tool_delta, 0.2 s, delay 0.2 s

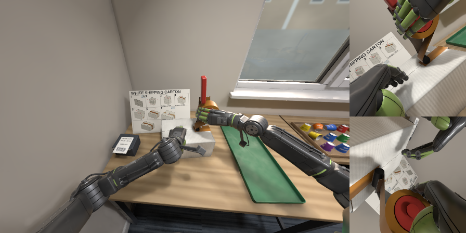R 181 364 494, -8 24 97, -99 11 -11, 96, tips 15 -9 123, 21 111 122, 4 108 124, -12 104 123, -28 101 104. L 41 465 390, 15 93 33, -14 35 -93, 88, tips 15 4 124, 21 -98 125, 4 -99 125, -12 -99 122, -28 -99 105. Base. Head -5 38. Camera 617, 0 61 79, 100 0 0

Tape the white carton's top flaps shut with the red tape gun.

R495559494505502480492t496521501i499463506m502488501r503491502l500500500 L548506538559517505501t500500500i500501500m500500500r500500500l500501500 B500500500 E500500
